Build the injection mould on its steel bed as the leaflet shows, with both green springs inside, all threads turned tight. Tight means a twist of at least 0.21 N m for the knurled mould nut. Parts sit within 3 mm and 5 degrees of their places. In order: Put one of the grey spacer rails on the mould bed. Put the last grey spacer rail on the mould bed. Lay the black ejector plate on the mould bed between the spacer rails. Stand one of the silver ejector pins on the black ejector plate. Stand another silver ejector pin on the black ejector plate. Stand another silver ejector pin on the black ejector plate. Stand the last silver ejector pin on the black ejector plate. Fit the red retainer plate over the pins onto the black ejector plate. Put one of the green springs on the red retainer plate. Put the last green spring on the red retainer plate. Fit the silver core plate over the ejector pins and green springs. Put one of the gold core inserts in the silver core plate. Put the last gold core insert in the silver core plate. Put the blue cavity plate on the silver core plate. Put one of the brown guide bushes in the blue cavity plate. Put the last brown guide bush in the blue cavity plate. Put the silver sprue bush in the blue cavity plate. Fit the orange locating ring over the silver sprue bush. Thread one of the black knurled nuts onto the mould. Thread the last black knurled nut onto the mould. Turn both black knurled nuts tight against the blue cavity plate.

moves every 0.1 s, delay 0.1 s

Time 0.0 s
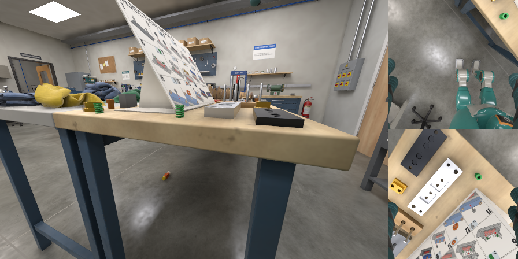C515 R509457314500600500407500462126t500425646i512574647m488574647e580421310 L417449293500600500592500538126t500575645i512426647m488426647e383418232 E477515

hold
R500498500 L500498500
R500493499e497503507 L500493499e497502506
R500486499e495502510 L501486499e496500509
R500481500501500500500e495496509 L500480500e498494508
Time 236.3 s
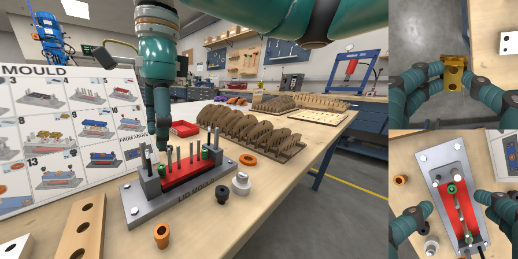C521 R478521302492600503464495593067t500461646i512538647m488552647e551472323 L373514230500600500591500542016t500517645i512483646m488483646e383458155 E465520

R457496469500495498500i500503500m500496500 L496500498
R456500468500495499500m500494500
R456500468500495499500m500493500
R455500468500496499500m500493500
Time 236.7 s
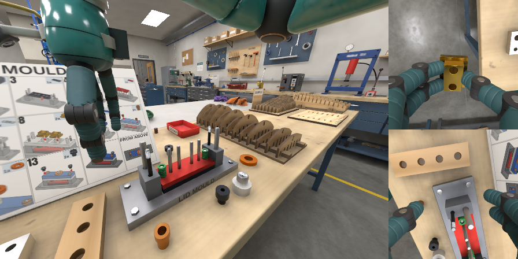C521 R460519288495600502457496590073t500456646i512543647m488549647e527471317 L371514228500600500591500542016t500517645i512483646m488483646e383458154 E465520

R456500469500496499500
R456500469499495499500
R456500468499495499500
R456502468500495499500
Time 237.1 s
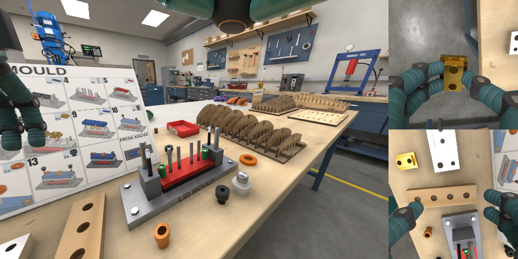C521 R441519275498600501451499587070t500456646i512543647m488544647e507469305 L371514228500600500591500542016t500517645i512483646m488483646e383458155 E465520

R457505469500495499500
R463517474500496500500
R472529480500497500500
R484531489
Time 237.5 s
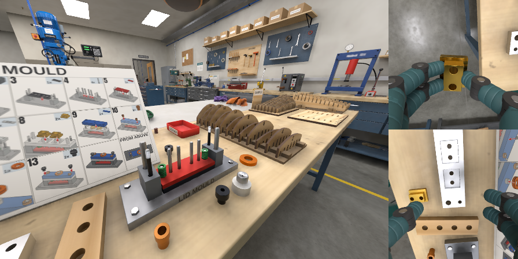C521 R424524262500600501446500584070t500456646i512543647m488543647e492471289 L371514228500600500591500542016t500517645i512483646m488483646e383458155 E465520

R493525496
R498515500
hold
hold
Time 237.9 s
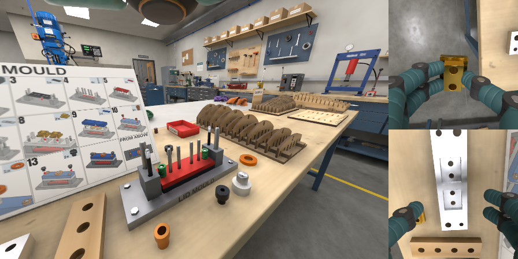C521 R421533260500600500445500583070t500456646i512543647m488543647e490475287 L371514228500600500591500542016t500517645i512483646m488483646e383458154 E465520

hold
R501510499
R502520498
R501527498
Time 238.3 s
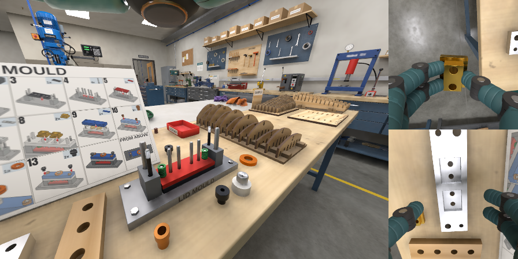C521 R421536260500600500445500583070t500456646i512543647m488543647e491477287 L371514228500600500591500542016t500517645i512483646m488483646e383458155 E465520

R500529499
R501529500
R500524500
R500519500
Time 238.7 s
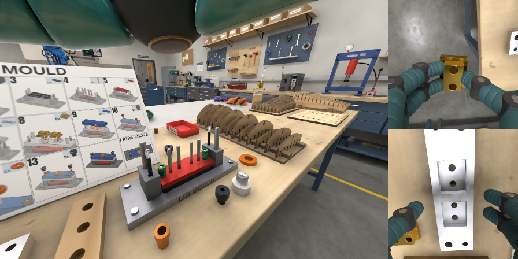C521 R421548260500600500445500584070t500456646i512543647m488543647e491484286 L371514228500600500591500542016t500517645i512483646m488483646e383458154 E465520

R500514500
R501508501
R500503500
R500500500
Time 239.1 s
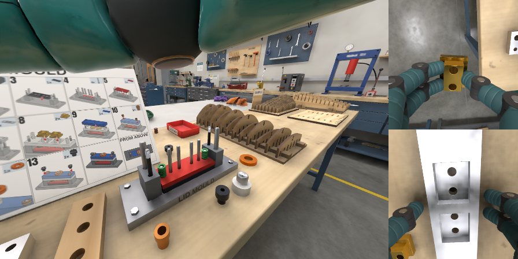C521 R421553260500600500445500583070t500456646i512543647m488543647e491486285 L371514228500600500591500542016t500517645i512483646m488483646e383458154 E465520

hold
Rt500504500i500496500m500496500
Rt500505500i500495500
Rm500495500
Rt500505500i500495500m500495500
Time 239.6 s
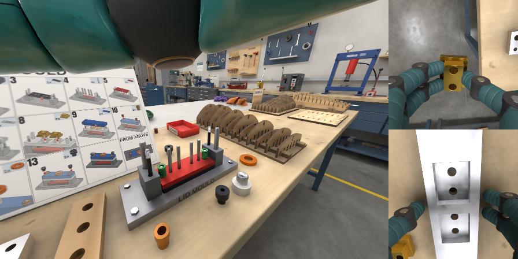C521 R421553260500600500445500583064t500459646i512540647m488540647e491486285 L371514228500600500591500542016t500517645i512483646m488483646e383458154 E465520

Rt500505500i500495500m500495500
Rt500505500i500495500m500495500
Rt500505500i500495500m500495500
Rt500501500i500499500m500494500
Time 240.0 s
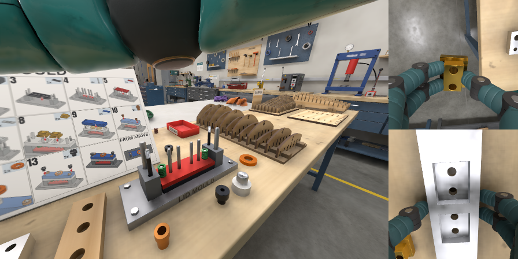C521 R421553260500600500445500583054t500465646i512535647m488535647e491486285 L371514228500600500591500542016t500517645i512483646m488483646e383458154 E465520

Rt500511498i500492498m500492498
Rt500522494i500483496m500483496
R500498500t500532489i500475493m500476493
R500488500
R500474500t500531489i500475493m500475493
R500460500
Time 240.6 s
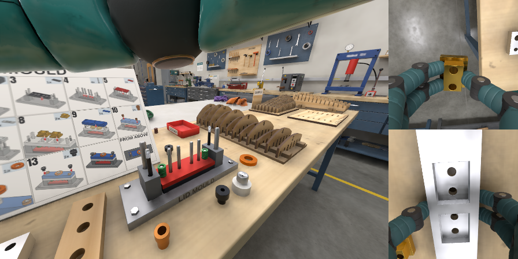C521 R421550260500600500445500583050t500467645i512534646m488534647e491483286 L371514228500600500591500542016t500517645i512483646m488483646e383458154 E465520

R501450500
R506447503
R512451508
R523460517
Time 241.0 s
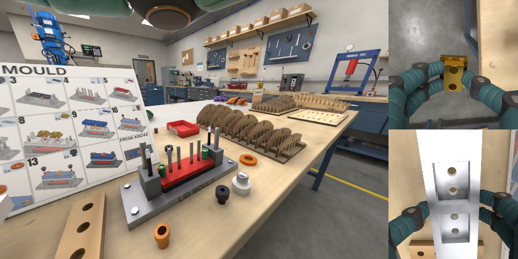C521 R423530261500600501445499583050t500467645i512534646m488534647e493471290 L371514228500600500591500542016t500517645i512483646m488483646e383458154 E465520

R533471524
R539481528
R542488530499499499500e537502534
R542494531e539505531
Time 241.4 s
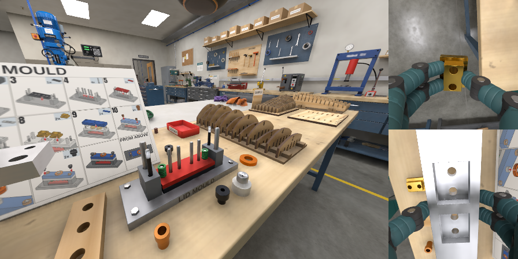C521 R437519271499600500445499583050t500467645i512534646m488534647e507468305 L371514228500600500591500542016t500517645i512483646m488483646e383458154 E465520

R542498531500499500500e542503529
R542498531
R542499531
R541499530
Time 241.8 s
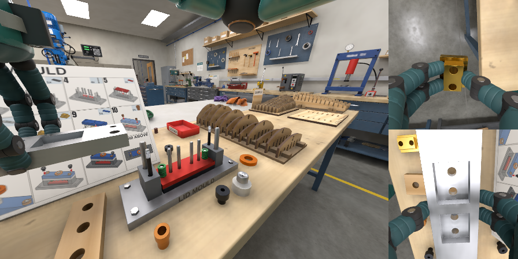C521 R455518285499600500444499583050t500467645i512534646m488534647e526469316 L371514228500600500591500542016t500517645i512483646m488483646e383458154 E465520

R540500529
R538500528500499499500
R536500526
R534500525
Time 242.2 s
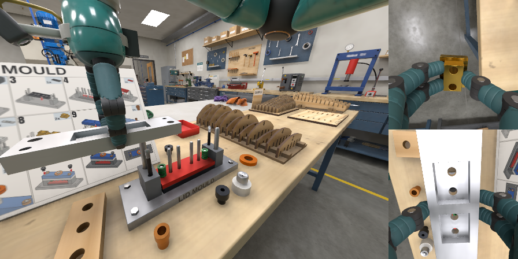C521 R472518297499600500443500582050t500467645i512534646m488534647e545470322 L371514228500600500591500542016t500517645i512483646m488483646e383458154 E465520

R533500524
R532500523
R530500522
R525501519
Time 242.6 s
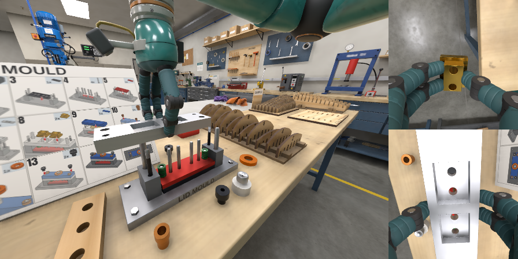C521 R487519307500600500443500582050t500467645i512534646m488534647e561470323 L371514228500600500591500542016t500517645i512483646m488483646e383458154 E465520

R519500514500499500500
R510499507 Lt500481491i500515494
hold
R500499500
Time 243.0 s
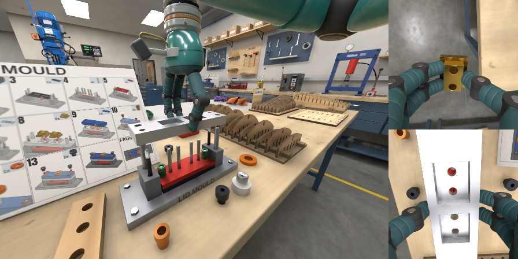C521 R493519312499600500442500582050t500467645i512534646m488534647e567470322 L371514228500600500591500542016t500517645i512483646m488483646e383458154 E465520

hold
hold
R501504501
R501510501
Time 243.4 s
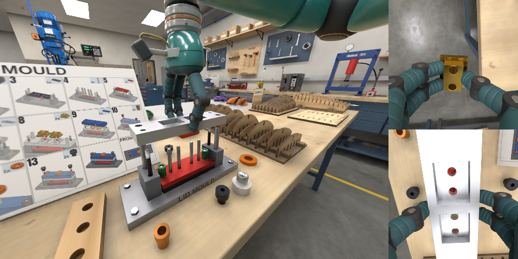C521 R493520313500600500442500582050t500467645i512534646m488534647e567470322 L371514228500600500591500542016t500517645i512483646m488483646e383458154 E465520

R501511501
R500508500
R500510500
R500514499
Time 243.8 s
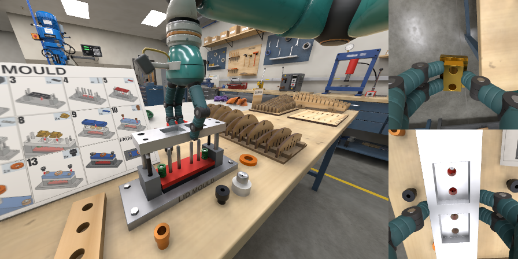C521 R494525313500600500442500582050t500467645i512534646m488534647e568473322 L371514228500600500591500542016t500517645i512483646m488483646e383458154 E465520

R500513499
R500510500
R500512500
R500517500
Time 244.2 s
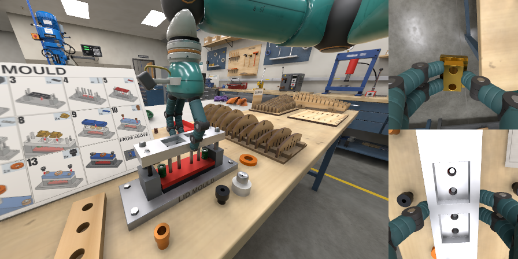C521 R494532313500600500442500582050t500467645i512534646m488534647e568476322 L371514228500600500591500542016t500517645i512483646m488483646e383458154 E465520

R500516500
R500513500
R500506500
hold
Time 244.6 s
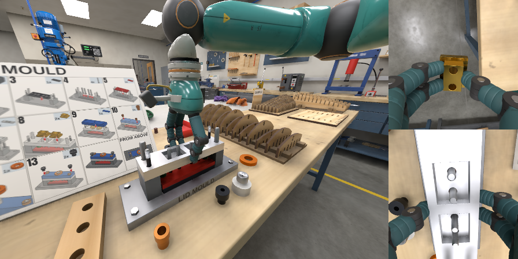C521 R493537313500600500442500582050t500467645i512534646m488534647e568479322 L371514228500600500591500542016t500517645i512483646m488483646e383458154 E465520

hold
R500501500t500524493i500481496m500481496 L510499507500504500500
Rt500508498i500493499m500493499 L522499515500508500500
Rt500499500i500501500m500501500 L533499523500511500500e496501518
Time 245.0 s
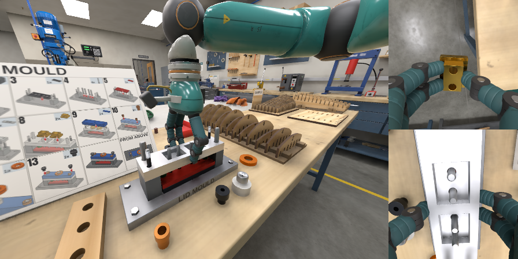C521 R493537313500600500442500582050t500467645i512534646m488534647e568479322 L375514231500600500593500537016t500517645i512483646m488483646e382459157 E465520

R500499500t500498500i500502500m500502500 L539500528500513500500
R501490500t500497500i500503500m500503500 L543499531501515500500
R501477499t500497500i500504500m500504500 L545500531501515500500
R500463499t500492500i500507500m500507500 L545498531501515500500
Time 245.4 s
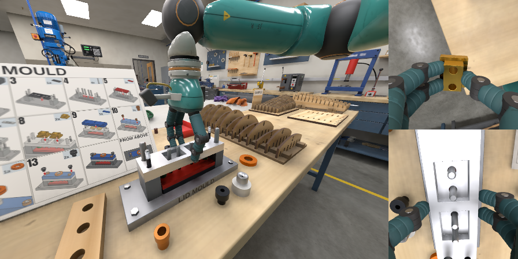C521 R494533313500600500442500582057t500463645i512537646m488537647e568477322 L393514244500600501599500517016t500517645i512483646m488483646e380462170 E465520

R502457502i500505500m500505500 L544499530500515500500
R513463510t500495500 L544499531500515500500
R526474519 L544499531500515500500
R537487525e537485492 L545499531500516500500
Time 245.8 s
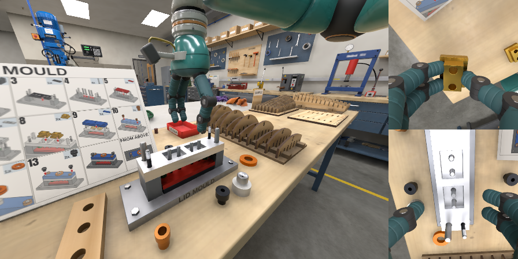C521 R499518317500600500442500582068t500457645i512542646m488542647e574469321 L413514257500600501600500494016t500517645i512483646m488483646e381465189 E465520

R541496528 L545499531500516500500e512502548
R541500529 L544499530501515500500e516500547
R540499529501500500500 L544499531501515500500e519500546
R541500529 L544500530501515500500
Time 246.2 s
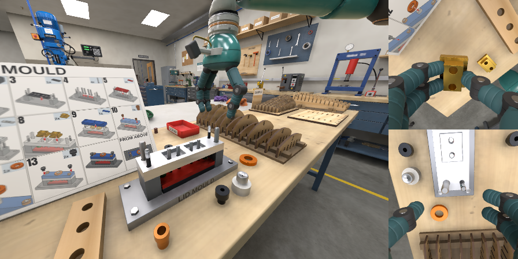C521 R517516329499600500442500582068t500457645i512542646m488542647e590464316 L432514270500600501596501471016t500517645i512483646m488483646e388466210 E465520

R542500530 L544500530500515500500
R540499529 L544498530500515500500
R537500526 L544499531501515500500
R529500520 L544499531501515501500
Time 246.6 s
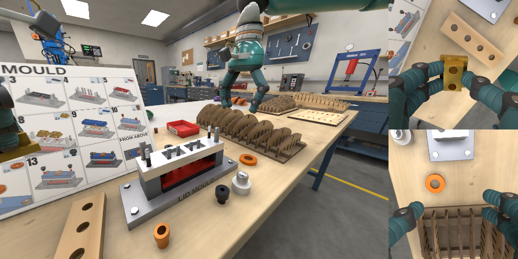C521 R534516341499600500442500582068t500457645i512542646m488542647e602460309 L451513283500600501587501450016t500517645i512483646m488483646e400466229 E465520

R520500515 L544499530501515501500
R511500508 L544500530501515500500
L544500531501516500500
L544499531501516500500
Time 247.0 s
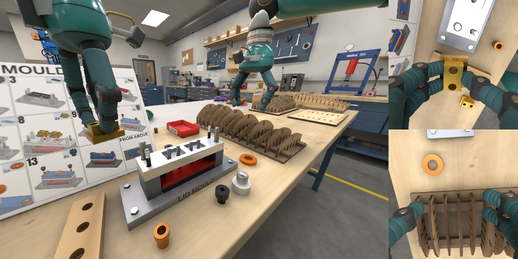C521 R540517345499600500442500582068t500457645i512542646m488542647e604460307 L470514296499600502573502432016t500517645i512483646m488483646e418465243 E465520

L543500529500515500500
L538506526500513501500
L530513521501510501500
L517519512501506500500
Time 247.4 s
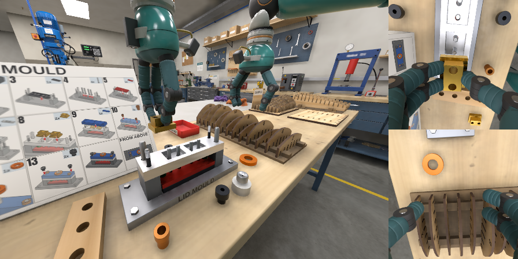C521 R539517345500600500442500582068t500457645i512542646m488542647e604460307 L487516308498600502558502419016t500517645i512483646m488483646e437465252 E465520

L505521504
L499514500
hold
hold
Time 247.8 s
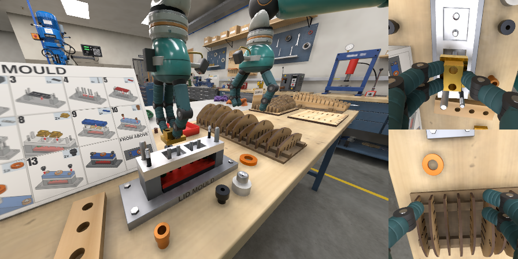C521 R539516345500600500442500582068t500457645i512542646m488542647e604460307 L488522309499600502557502418016t500517645i512483646m488483646e438468252 E465520

hold
L501506499
L501513499500499501500
L501513499
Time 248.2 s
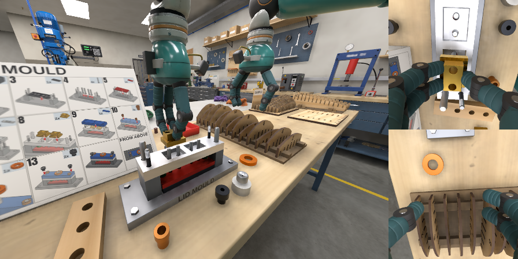C521 R539517345500600500442500582068t500457645i512542646m488542647e604460307 L488525308498600502557502418016t500517645i512483646m488483646e438469252 E465520

L500508500
hold
hold
hold
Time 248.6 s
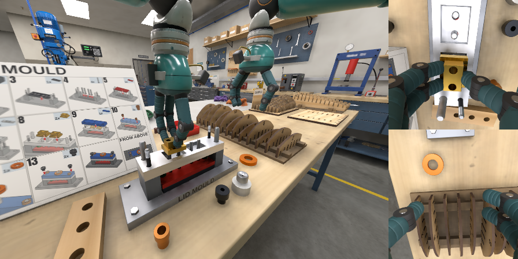C521 R539516345500600500442500582068t500457645i512542646m488542647e604460307 L488527308498600502557503418016t500517645i512483646m488483646e438470252 E465520

L500502499504500500500
L500505499508500500500
L500505499507500499500
L500503499
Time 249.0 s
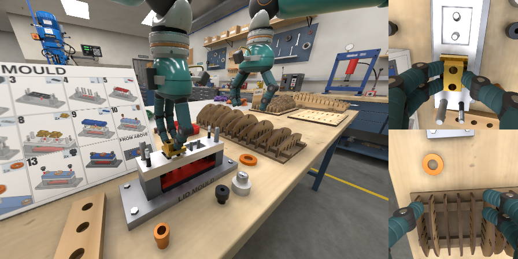C521 R539516345500600500442500582068t500457645i512542646m488542647e604460307 L488529308499599510557509419016t500517645i512483646m488483646e435471251 E465520

L500502499
L500501498
L499500498
L499500498
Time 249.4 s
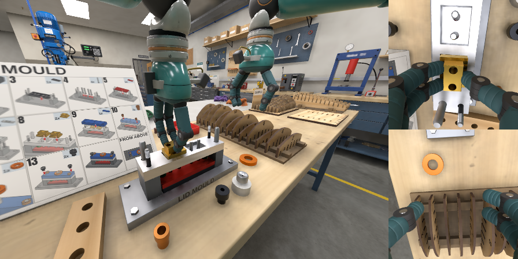C521 R539517345500600500442500582068t500457645i512542646m488542647e604460307 L488530308499599511557509419016t500517645i512483646m488483646e434472251 E465520

L500502499499500501500
L501503501497500501500
L501504502495500500500
L501505502494500500500
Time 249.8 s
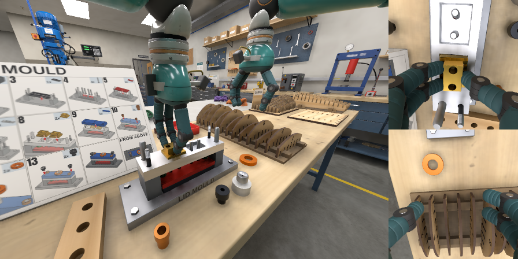C521 R539517345500600500442500582068t500457645i512542646m488542647e604460307 L488531308498600507558506418016t500516645i512483646m488483646e436472252 E465520

L500504502495500500500
L500502501
L500501500499500500500
hold
